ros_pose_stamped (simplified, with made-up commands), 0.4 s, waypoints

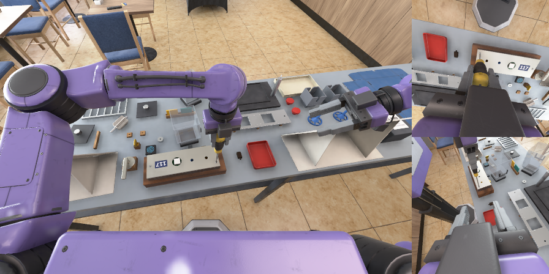R 399 -315 324, 0 82 -57, 100 -1 0, 56. L 383 -42 249, -5 -1 -100, -16 99 0, 32. Base. Head 0 57. Camera 119 0 682, 54 0 -84, 0 -100 0
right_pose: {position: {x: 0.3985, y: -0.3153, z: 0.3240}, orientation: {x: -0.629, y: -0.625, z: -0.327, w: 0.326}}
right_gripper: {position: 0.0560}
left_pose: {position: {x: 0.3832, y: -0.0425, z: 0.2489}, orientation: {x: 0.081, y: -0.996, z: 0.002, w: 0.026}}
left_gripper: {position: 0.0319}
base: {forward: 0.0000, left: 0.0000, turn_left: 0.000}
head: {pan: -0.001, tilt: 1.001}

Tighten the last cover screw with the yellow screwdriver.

right_pose: {position: {x: 0.3995, y: -0.3157, z: 0.3235}, orientation: {x: -0.629, y: -0.625, z: -0.327, w: 0.327}}
left_pose: {position: {x: 0.3836, y: -0.0429, z: 0.2578}, orientation: {x: 0.072, y: -0.997, z: 0.003, w: 0.029}}
left_gripper: {position: 0.0000}
base: {forward: 0.0000, left: -0.0001, turn_left: 0.000}
head: {pan: 0.000, tilt: 0.999}
